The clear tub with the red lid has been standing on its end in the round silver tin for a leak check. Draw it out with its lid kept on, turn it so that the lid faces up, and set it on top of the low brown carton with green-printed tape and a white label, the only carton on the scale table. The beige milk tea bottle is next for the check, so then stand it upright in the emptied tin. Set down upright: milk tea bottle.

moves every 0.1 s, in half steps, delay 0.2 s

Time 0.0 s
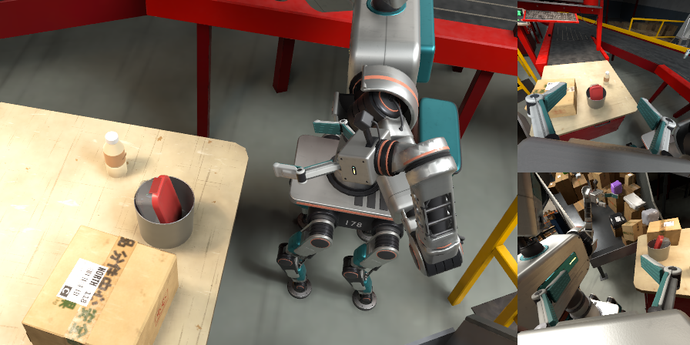C550 R528731606526525407404511476144e541789694 L536715445422542545554510584144e617766422

hold
L493506503499498497500
L484514507499498494500
L463530515496494488500
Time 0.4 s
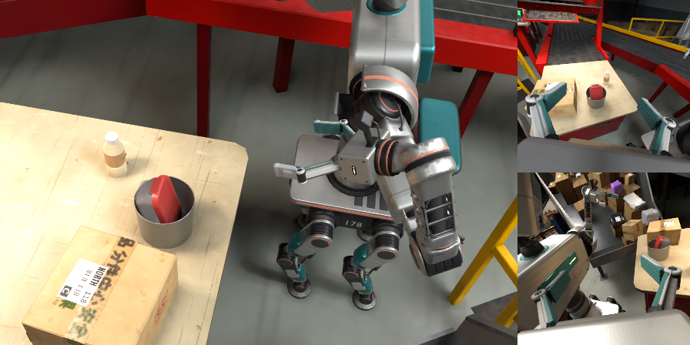C550 R528731606526525407404511476144e541789694 L536715445422542545554510584144e617766422

L441548522495490481496
L424564531493488474500
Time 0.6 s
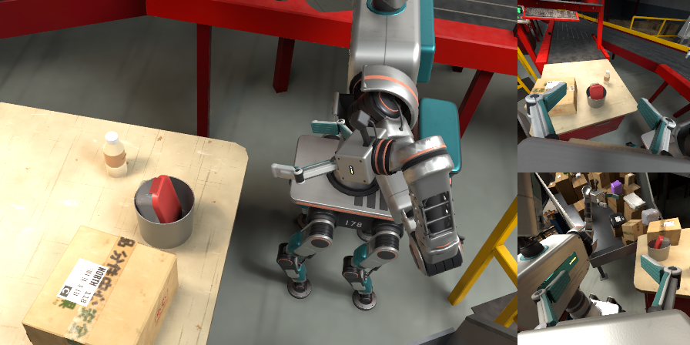C550 R528731606526525407404511476144e541789694 L534717445422544545553509584144e617766422

L414572536492486471500e465472488
L409576537491486469500e453466485
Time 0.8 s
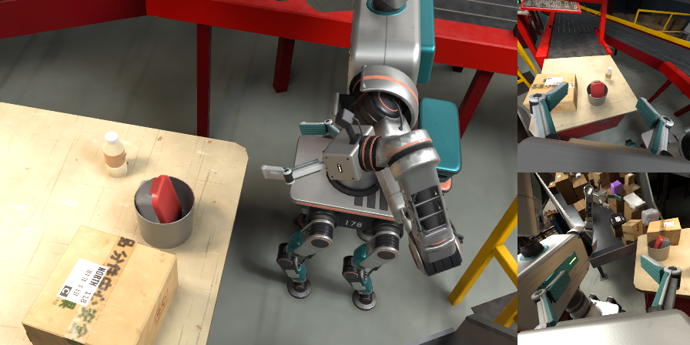C550 R528731606526525407403511476144e541789694 L531720447423548542552508585140e616765422

L407578536491484469496e444464484
L407578536491484469500e437462484
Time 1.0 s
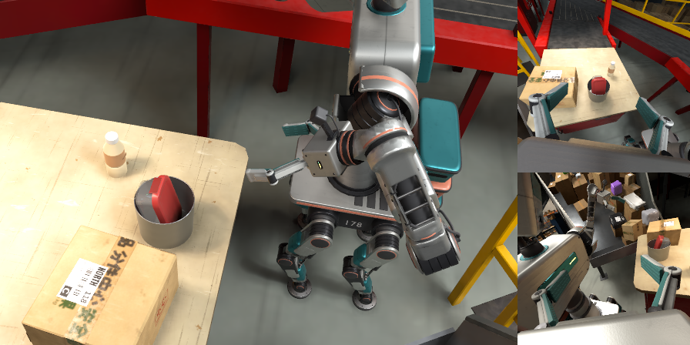C550 R528731606526525407403511476144e541789694 L523726450426556538549506587140e614762421

L407578536491484469500e424460486
L409578537491484469500
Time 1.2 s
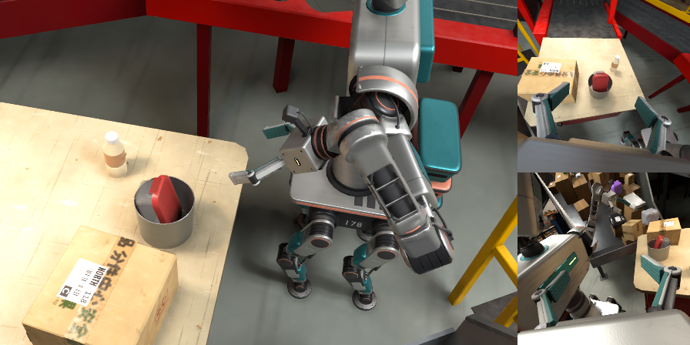C550 R527731606526525407403511476144e541789694 L513734454432566532545503589136e609759420

L406578538491484469496
L406578538490484470500
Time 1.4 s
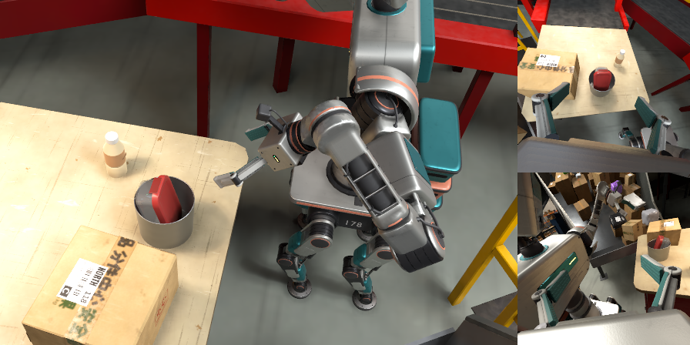C550 R528731606526525407403511476144e541789694 L505741457437573527541501591136e603756418

L407578539492484471500
L409578537492484471500
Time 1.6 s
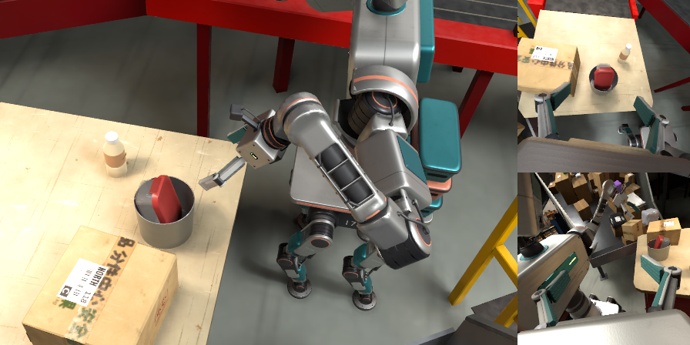C550 R527731606526525407403511476144e541789694 L499746459442578524537500593132e594752418

L407578539491484469495
L407576539491484469500
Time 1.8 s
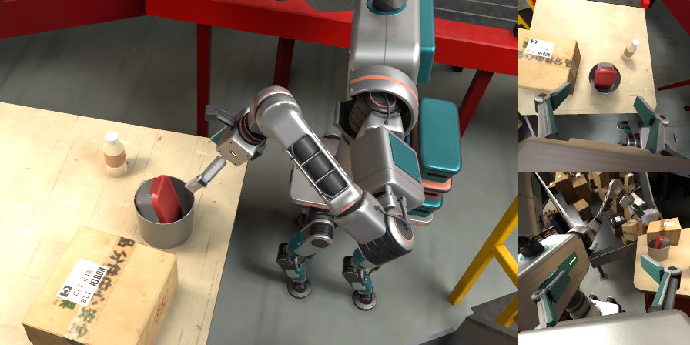C550 R528731606526525407403511476144e541789694 L491753463448583519533499594132e584749418

L407576539491484469500
L411574537490484470500e373496548
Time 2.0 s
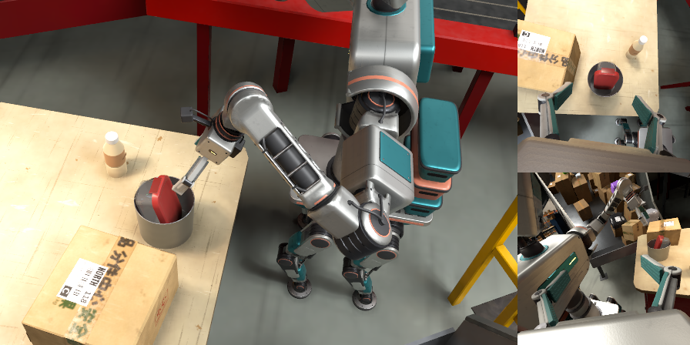C550 R528731606526525407403511476144e541789694 L481762467458589514527498596127e573748419

L414572536491486473500
L427558530492488479500
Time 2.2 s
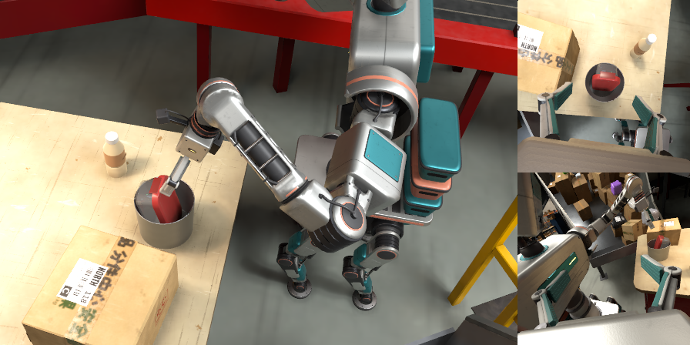C550 R528731606526525407403511476144e541789694 L473768470466594510522498597127e560748423

L447544521494492482500
L469526512496494491500
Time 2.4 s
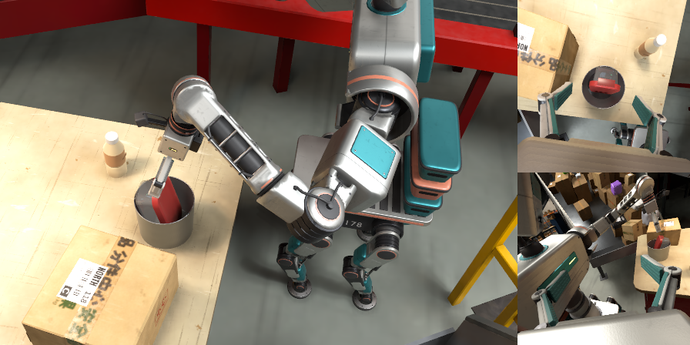C550 R528731606526525407403511476144e541789694 L465774473474596506518499598127e549747428

hold
L496502502
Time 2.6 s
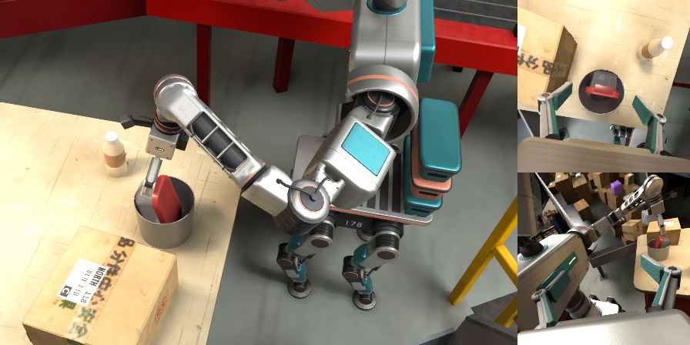C550 R527731606526525407403511476144e541789694 L461778475479598504516499599127e542747432

hold
L498500499500500500500
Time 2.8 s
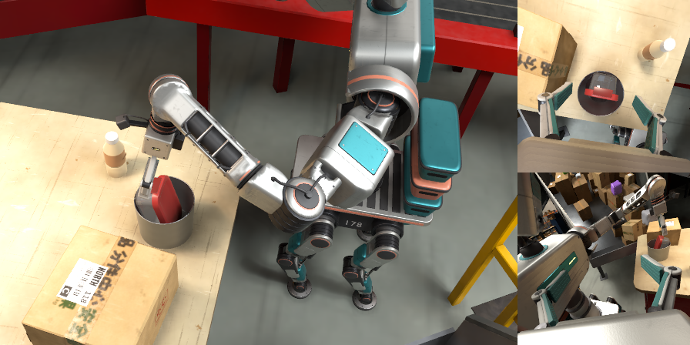C550 R528731606526525407403511476144e541789694 L460779476480598503515500599127e540747433

hold
hold
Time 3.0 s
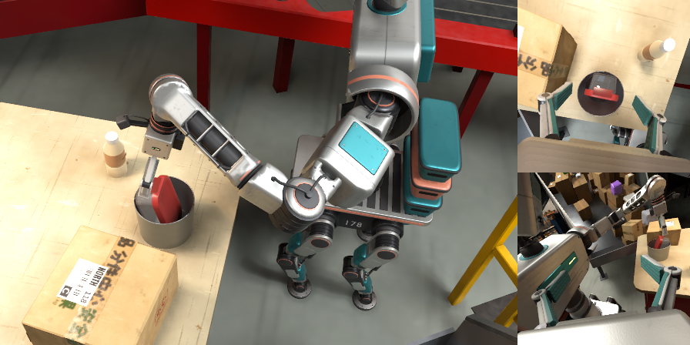C550 R528731606526525407403511476144e541789694 L460779476480598503515500599127e540747433

L500502500500500500492
L497518501
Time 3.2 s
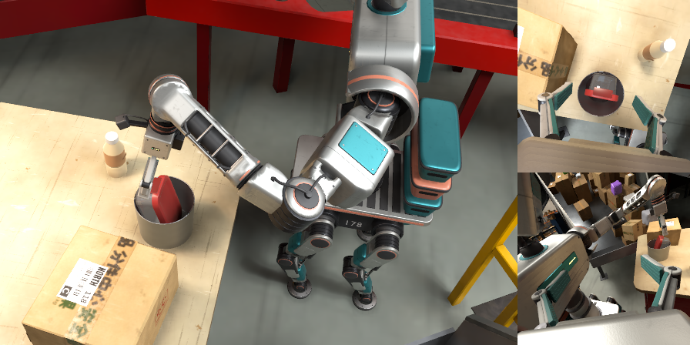C550 R528731606526525407404511476144e541789694 L460779475480598503515500599127e540747433

L493538503500500500484
L489562503
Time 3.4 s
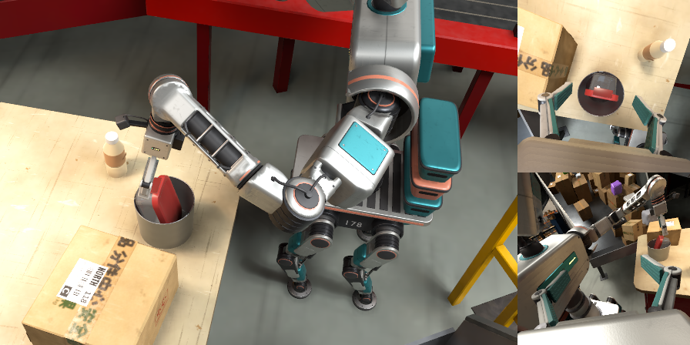C550 R528731606526525407404511476144e541789694 L460779476480598503515500599123e540747433

L486578503500500500497
L486582503
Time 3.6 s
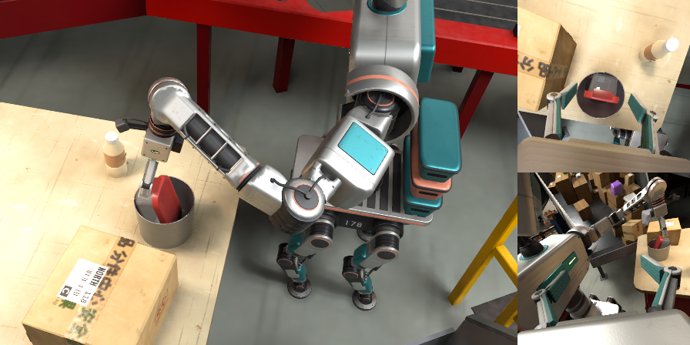C550 R528731606526525407404511476144e541789694 L459783476480598503515500599111e540748433

L486574503
L489556503
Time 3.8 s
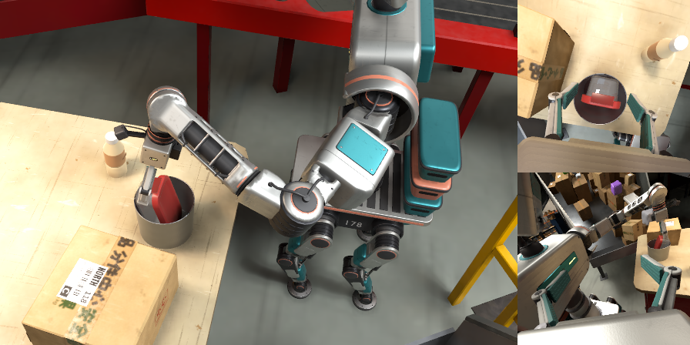C550 R528731606526525407403511476144e541789694 L458790476480598503515500599108e540751433

L492536502
L494518501
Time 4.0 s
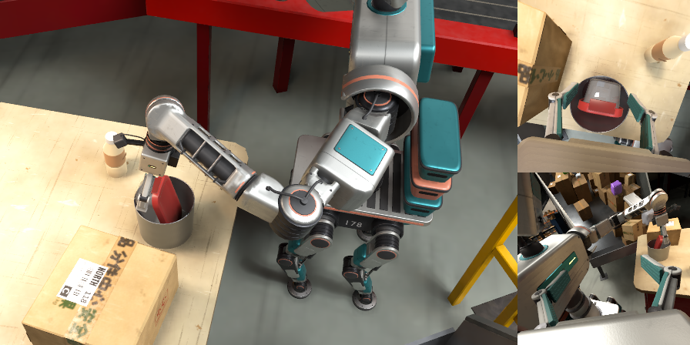C550 R527731606526525407403511476144e541789694 L457795476480598503515500599108e540753433

L497508501
hold
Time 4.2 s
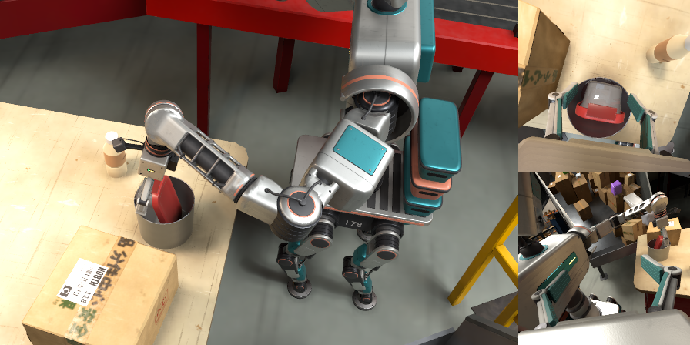C550 R528731606526525407403511476144e541789694 L456799476480598503515500599108e540755433

hold
hold
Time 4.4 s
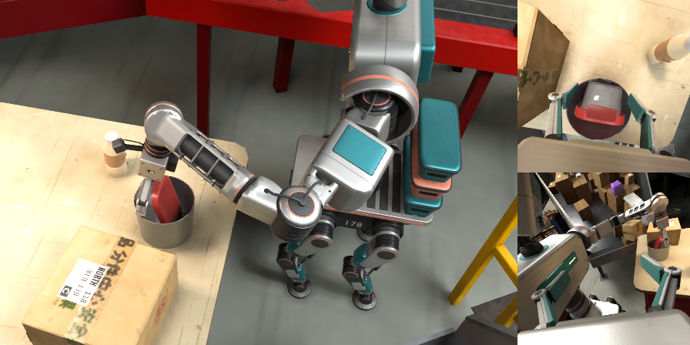C550 R528731606526525407403511476144e541789694 L456800476480598503515500599108e540755433

L500500500500500500460
L500500500500500500460
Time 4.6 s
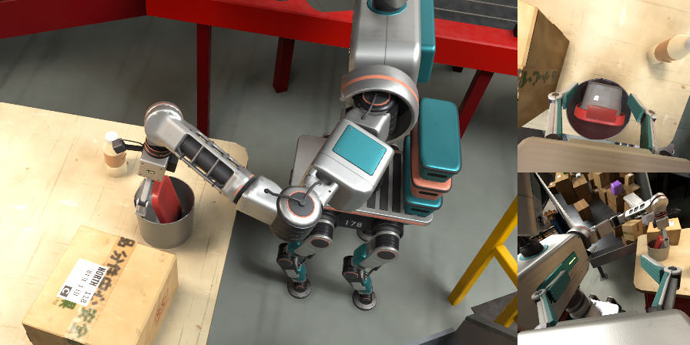C550 R528731606526525407403511476144e541789694 L456800477480598503515500599108e540755433

L500500500500500500460
L500500500500500500460
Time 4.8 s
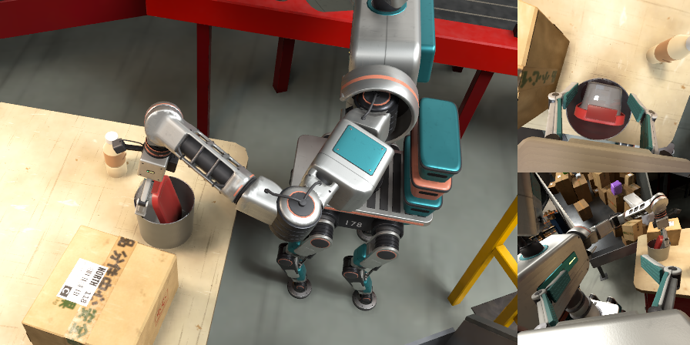C550 R528731606526525407403511476144e541789694 L456800477480598503515500599108e540755433

L500500500500500500460
L500500500500500500490
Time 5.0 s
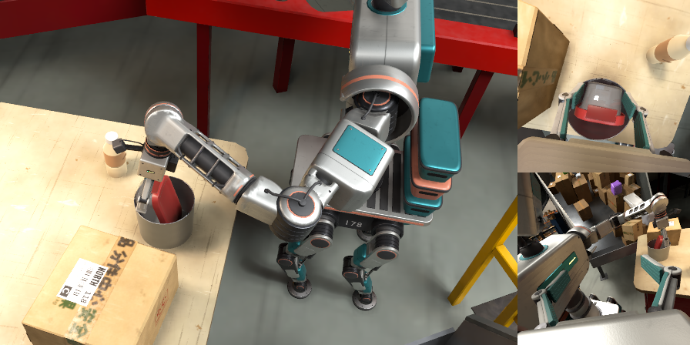C550 R528731606526525407404511476144e541789694 L456800477480598503515500599076e540755433

L500498500500500500490
L500488500500500500490
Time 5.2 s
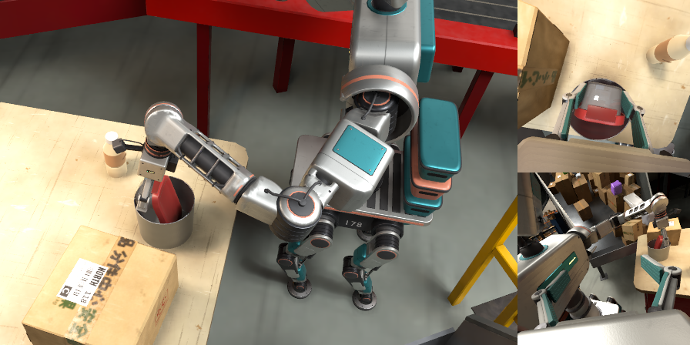C550 R528731606526525407404511476144e541789694 L456800477480598503515500599076e540755433

L497470501
L494438501
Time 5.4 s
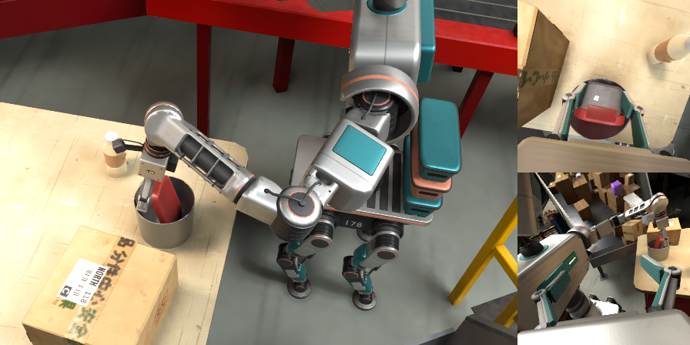C550 R528731606526525407404511476144e541789694 L456800476480598503515500599076e540755433

L490406501
L487382502
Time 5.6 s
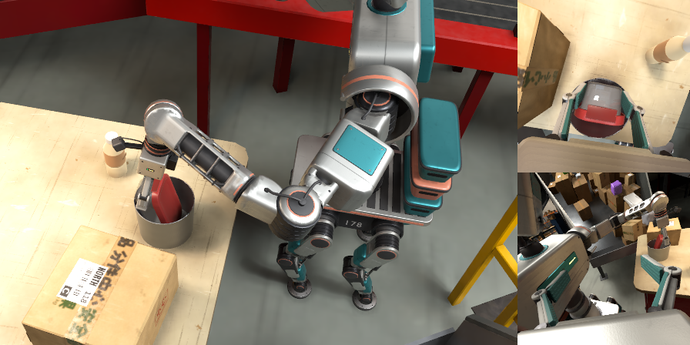C550 R527731606526525407404511476144e541789694 L455797476480598503515500599076e540755433

L487370502
L488378497497504498500
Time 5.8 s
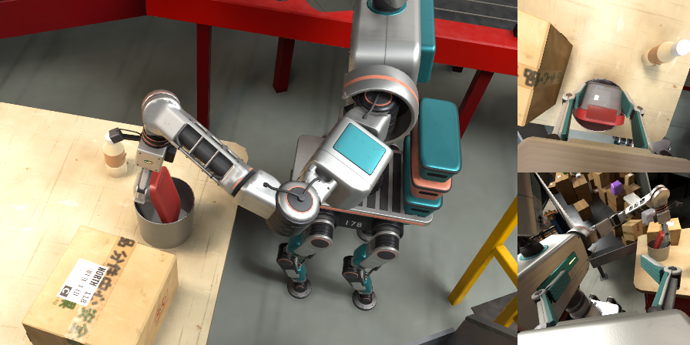C550 R528731606526525407404511476144e541789694 L455789477480598503515500599076e538752434

L487394490492508495500
L486426477484516488500
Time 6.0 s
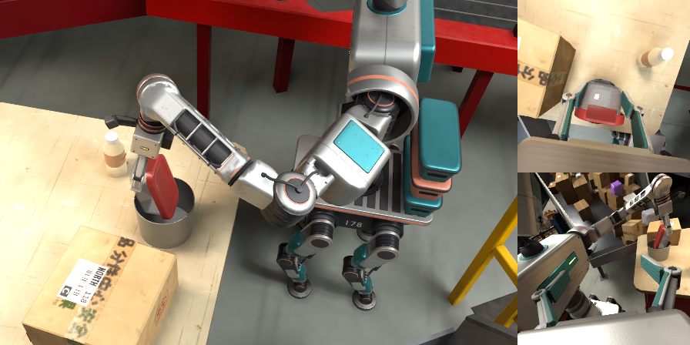C550 R528731606526525407404511476144e541789694 L454780477480598503515500599076e536747436

L488454467478522482500e477422537
Re499500502 L489476458474526477500e479420541
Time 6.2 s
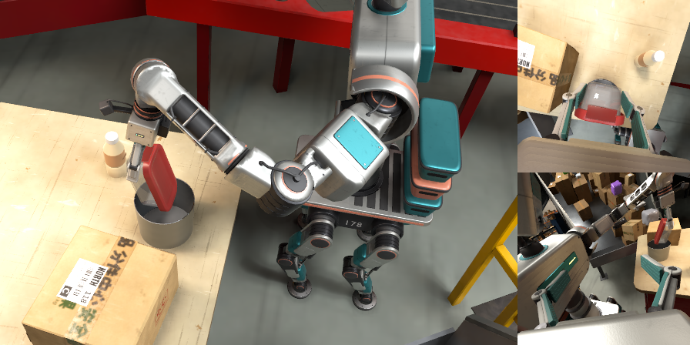C550 R528731606526525407404511476144e541789694 L452768476482598502518502598076e533742439

L490484451473528476500e483418546
L490488451473530476500e481424549
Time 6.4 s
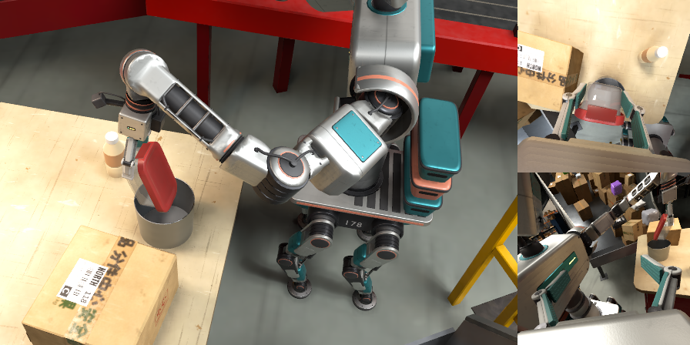C550 R527731606526525407404511476144e541789694 L451765473488599496525507597076e530735443

L489490449473530476500e482430552
L489490449472530478500
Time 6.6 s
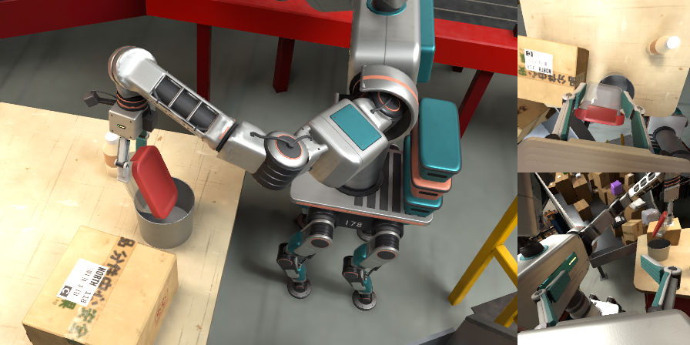C550 R528731606526525407403511476144e541789694 L450764469493599491532511594076e529728446

L489492449470530477500
L490496451471530475500
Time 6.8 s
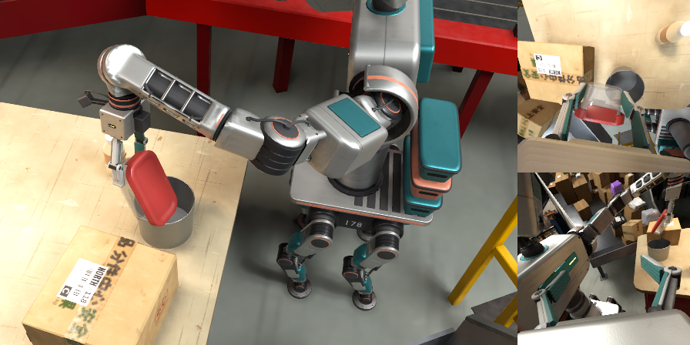C550 R527731606526525407403511476144e541789694 L449763464501598481544517588076e527722451

L487500452471528475500
L487504452471528475500
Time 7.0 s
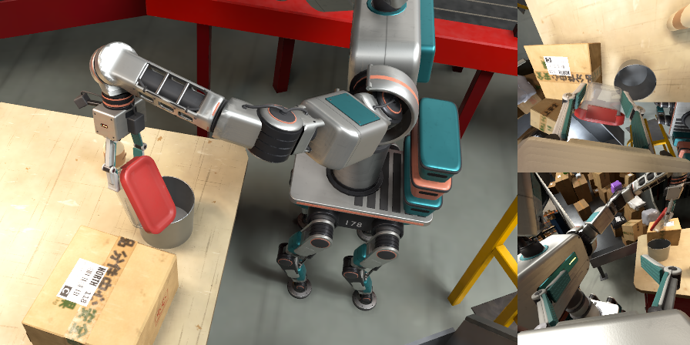C550 R528731606526525407403511476144e541789694 L449762459505596473553521582076e525718455

L488508450473530476500
L489516453473530476500
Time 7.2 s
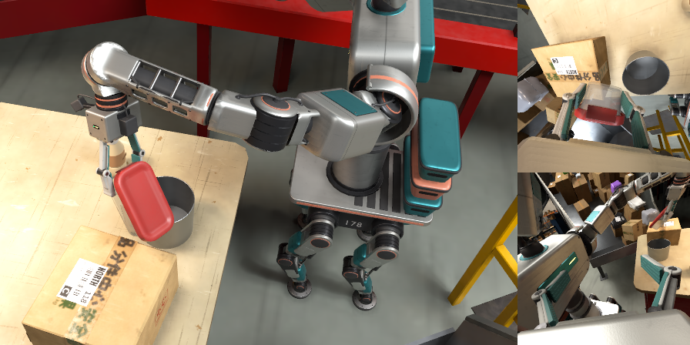C550 R527731606526525407404511476144e541789694 L447763455510593464561523576076e523716460

L487522452473530476500
L487528452471530475500
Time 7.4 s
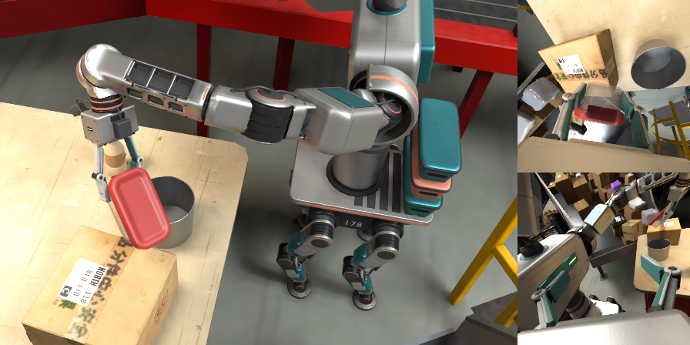C550 R528731606526525407403511476144e541789694 L446763451513589456570524568076e521715464

L487532452471530475500
L487532452471530475500
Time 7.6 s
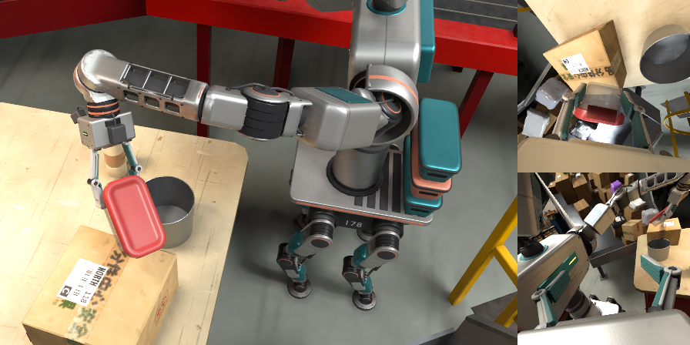C550 R528731606526525407403511476144e541789694 L445766447515584447577523559076e519716466

L487534452473530476500e486526500
L487536452473530476500e489532495
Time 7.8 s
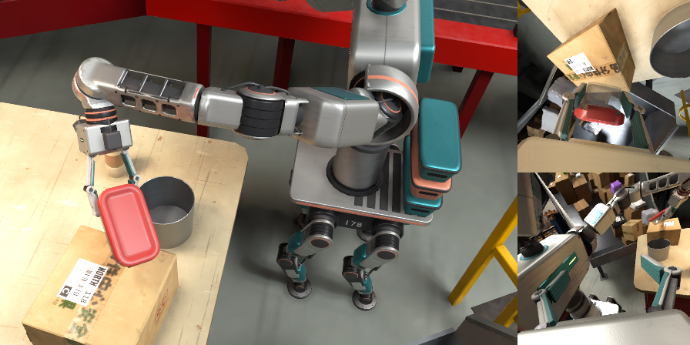C550 R528731606526525407403511476144e541789694 L444768443516577439584522550076e517717468

L487538452473530476500e490530494
L487540452473530476500
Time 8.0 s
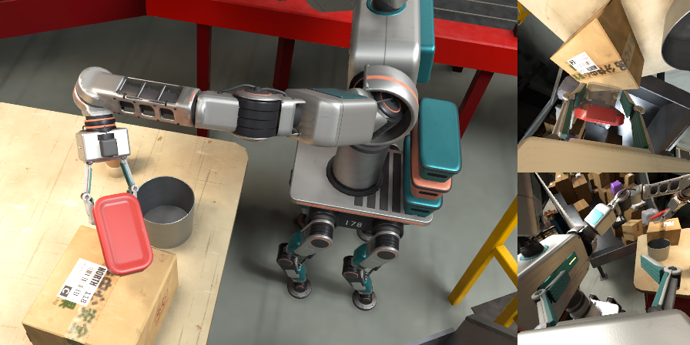C550 R527731606526525407403511476144e541789694 L443771438516571431589519540076e516719468

L487544452473530476500
L487552452473530476500
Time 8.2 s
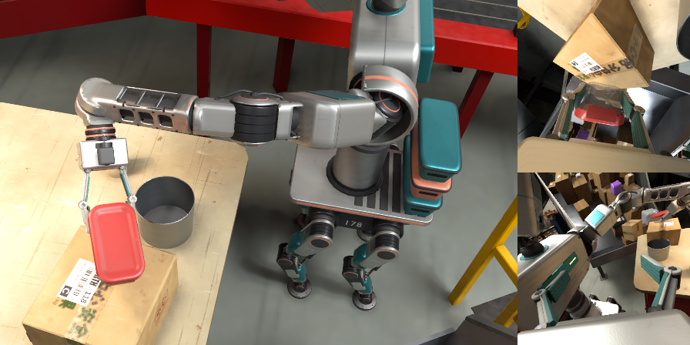C550 R527731606526525407403511476144e541789694 L442775434514564424594515531076e515722468

L486560454474528477500
L490556463479524480500
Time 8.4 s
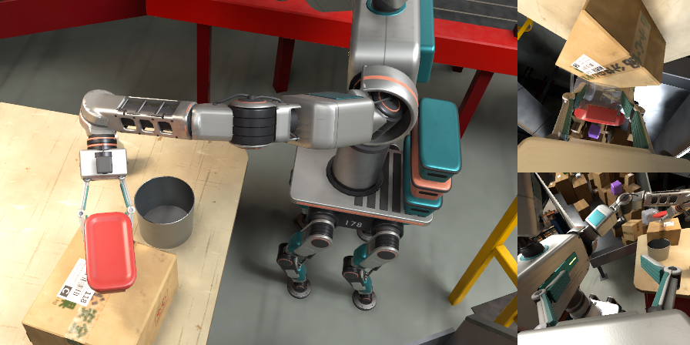C550 R528731606526525407403511476144e541789694 L441779430511556418597510521076e514724467

L491542473483518485500
L494524487
